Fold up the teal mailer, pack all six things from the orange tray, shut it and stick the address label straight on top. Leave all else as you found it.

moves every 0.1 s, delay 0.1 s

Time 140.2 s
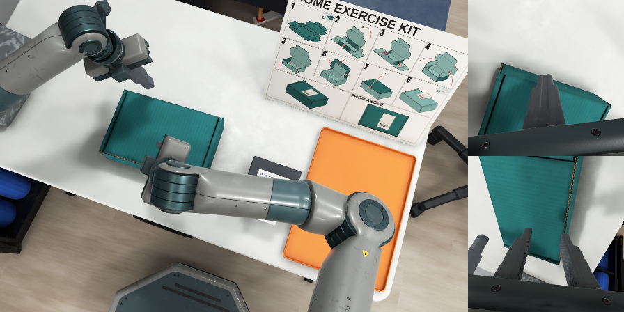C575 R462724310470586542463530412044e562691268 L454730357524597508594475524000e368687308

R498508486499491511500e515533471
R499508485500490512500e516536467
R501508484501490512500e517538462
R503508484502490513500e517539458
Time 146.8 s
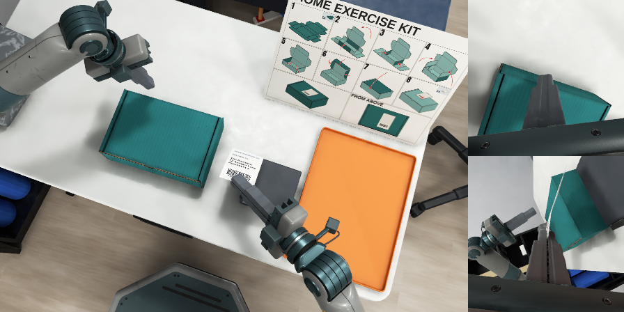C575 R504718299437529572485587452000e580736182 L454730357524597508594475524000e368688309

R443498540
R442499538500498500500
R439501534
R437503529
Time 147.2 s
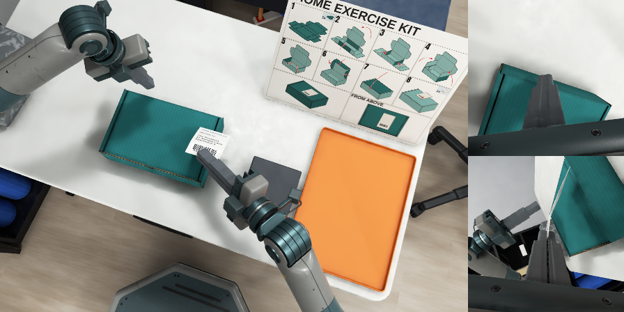C575 R482718314435528571486587452000e558744205 L454730357524597508594475524000e368688308

R434504524
R437505520
R454503513
R475502506
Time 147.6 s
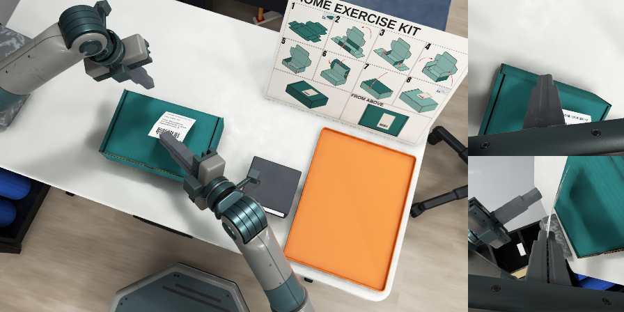C575 R464719321435528570486587452000e544746213 L454730357524597508594475524000e368688308

hold
hold
hold
hold
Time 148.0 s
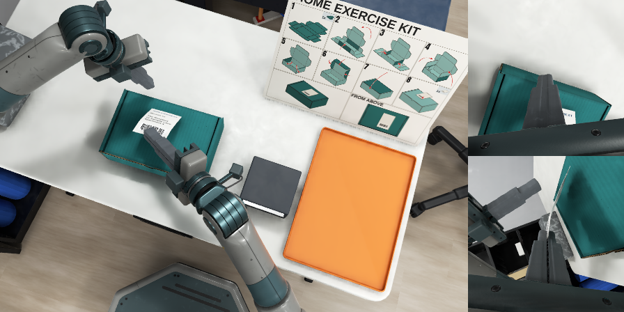C575 R457720323435528570486587452000e538746214 L454730357524597508594475524000e368688308

R501507499
R502514498
R502521495
R500522492 L502499496
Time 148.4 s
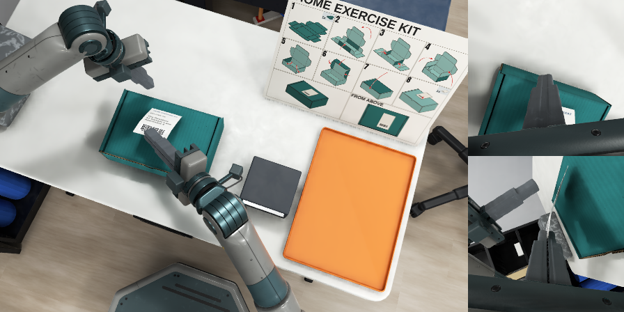C575 R457722323435529570486586452000e538747213 L454730357524597508594475524000e368688308

R499523489 L510502482
R498523489 L520506466
R498522489e497506481 L525509453
R498522491e497505483 L525511449
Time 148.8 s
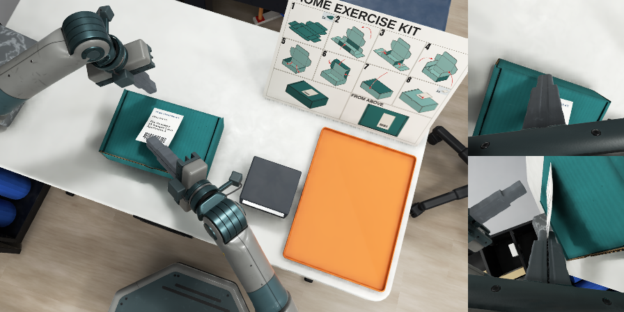C575 R457729321435528570486587452000e539748208 L457731352524597508594475524000e369689308

R499515493e498503488 L518516458
R499508496e500501495 L512520471
L506521485
L503517493
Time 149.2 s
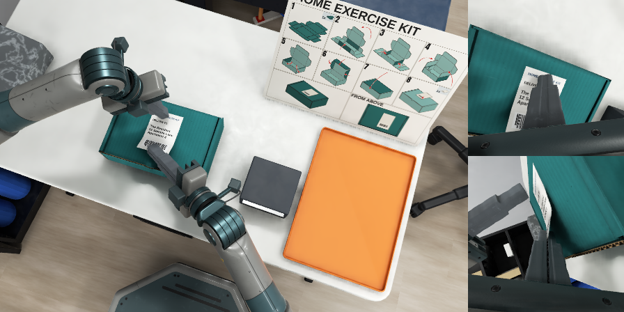C575 R456735318435528570486587452000e539750203 L463736339524597508594475524000e371694306

L501511497
R500499499500500500515
R500498499
R500497498 L501505498499500501500
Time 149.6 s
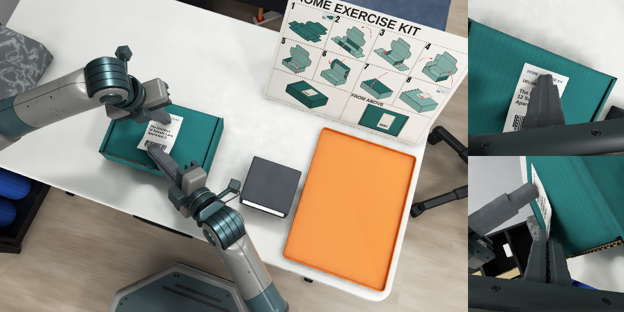C575 R456735318435528571486587452015e538750203 L464739338524597509594474524000e371696305

R500495493
R500493486
R502490478
R506488472500500500540 L501503498
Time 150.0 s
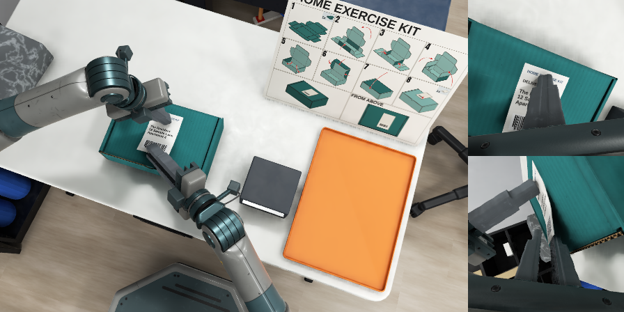C575 R456734317435529570486587452015e538750202 L464739338524597508594475524000e371696305

R518483470500500500540 L501497498
R531476472500500500540 L500490495
R541471473500500500540 L495486481
R545469474501500500540 L491488468
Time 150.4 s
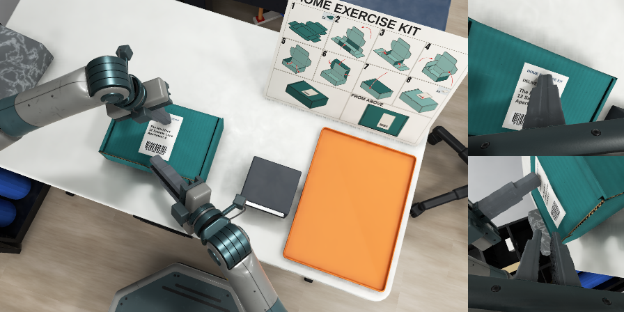C575 R461729308435529571486586452015e542751196 L464738337524597508594475524000e371696305

R545468474501500500537 L490498469
R543470475 L494509479
R531478482 L497514490
L500514496
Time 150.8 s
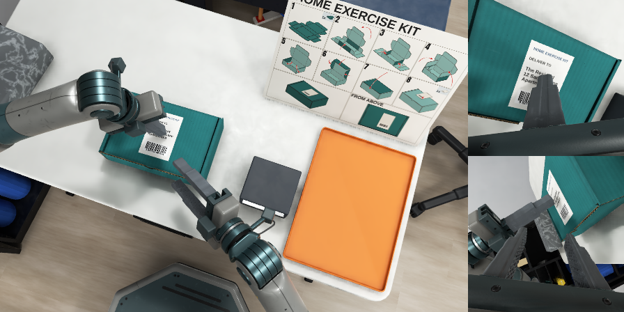C575 R476719300435529571486587452060e556747192 L462737329524597508594475524000e367697303

L500508498
L500505499
hold
L500504499
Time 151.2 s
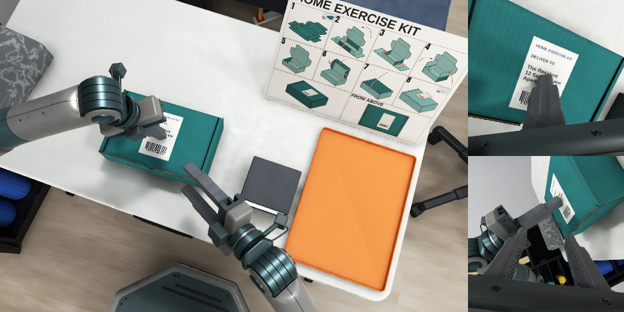C575 R480717297435528571486587452060e561746191 L462739328524597508594475524000e367698302

L500496499
L499489496
L494485482
L490486468
L491497468
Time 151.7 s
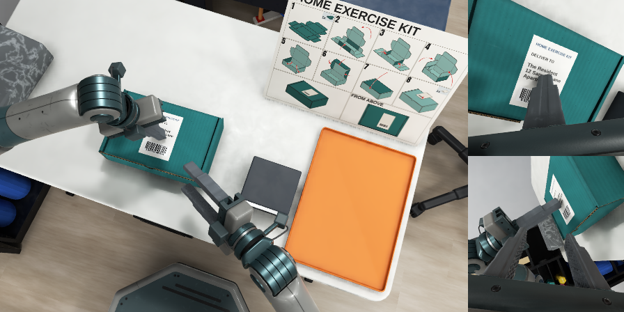C575 R480717298435528571486587452060e561746191 L461737326524597508594475524000e365697302

L494509478e490504493
L497515490
L499515497
L500510499
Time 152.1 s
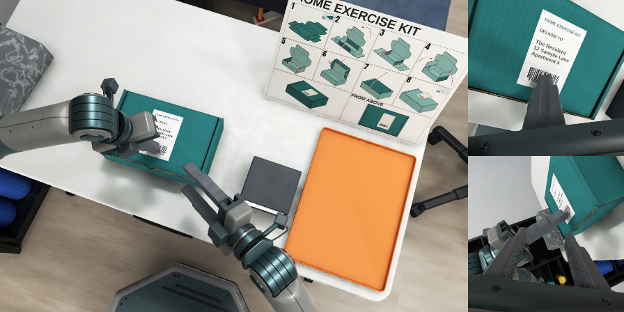C575 R480717298435528571486587452060e561746191 L459739319524597508594475524000e363698300

hold
hold
hold
hold
hold
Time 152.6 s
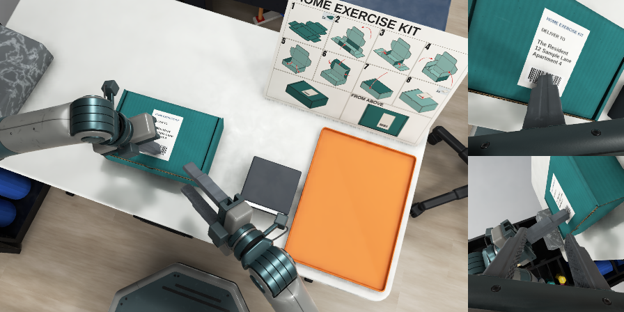C575 R480717298435528571486587452060e561746191 L459740319524597508594475524000e363698300

R501499500
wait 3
L500490498
L499476499
L493460501
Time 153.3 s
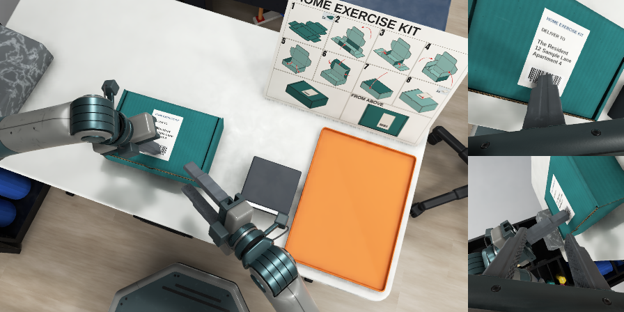C575 R480717298435529571486587452060e561746191 L459739319523597508594475524000e363698300

L485452504
L473455507
L464462509
L458466511
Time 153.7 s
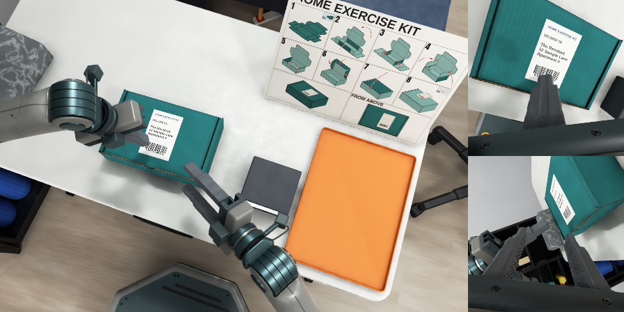C575 R480717298435528571486587452060e561746191 L453725320524597508594475524000e360692303

L455469512500500500540
L454469512500500500540
L456471512500500500540
R501499499 L469479508500500500527
